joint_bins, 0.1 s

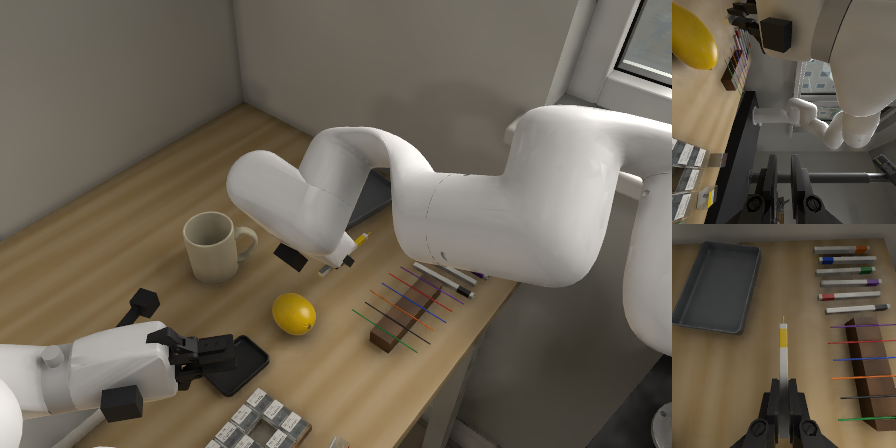R joints -109 -49 127 87 10 70 105, 586 -104 862, 6 -49 -87, -99 -12 0, 9. L joints -5 43 -2 93 63 116 -52, 505 153 937, -50 -86 0, 0 0 100, 14. Camera 146 289 1511, 53 -48 -70, -66 -75 2

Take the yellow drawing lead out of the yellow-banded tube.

135 138 125 140 120 113 107 0 128 128 128 128 128 128 128 39
